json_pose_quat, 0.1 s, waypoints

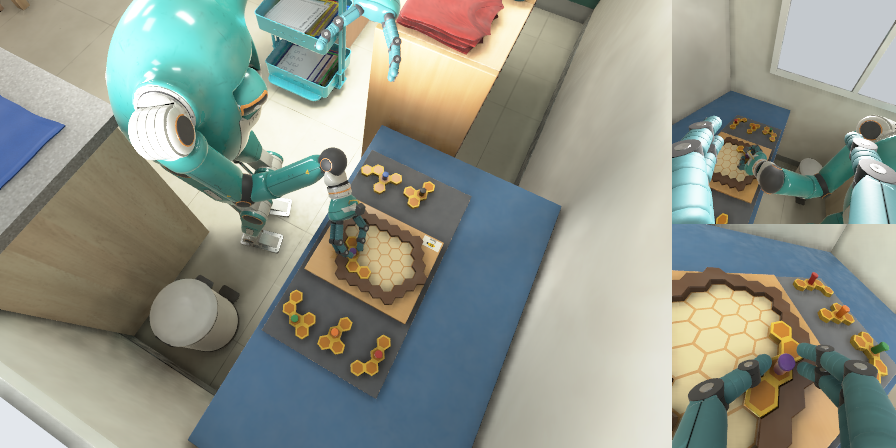R 476 -323 61, 37 -71 -59, -66 -65 38, 26, tips 0 -22 145, 12 21 146, -12 22 147. L 425 -73 460, -16 -94 -29, -98 11 19, 126, tips 0 75 145, 12 -74 147, -12 -74 147. Base. Camera 491 -636 1017, -7 36 -93, 98 19 0
{"right": {"position": [0.476, -0.323, 0.061], "rotation": [0.320, 0.853, -0.266, 0.316], "gripper": 0.026, "thumb": [0.000, -0.022, 0.145], "index": [0.012, 0.021, 0.146], "middle": [-0.012, 0.022, 0.147]}, "left": {"position": [0.425, -0.073, 0.460], "rotation": [0.492, 0.576, -0.560, 0.336], "gripper": 0.126, "thumb": [0.000, 0.075, 0.145], "index": [0.012, -0.074, 0.147], "middle": [-0.012, -0.074, 0.147]}, "base": [0.000, 0.000, 0.000]}

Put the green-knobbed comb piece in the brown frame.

{"right": {"position": [0.474, -0.326, 0.080], "rotation": [0.319, 0.854, -0.268, 0.312], "gripper": 0.027, "index": [0.012, 0.023, 0.146], "middle": [-0.012, 0.023, 0.147]}, "left": {"position": [0.425, -0.072, 0.460]}}
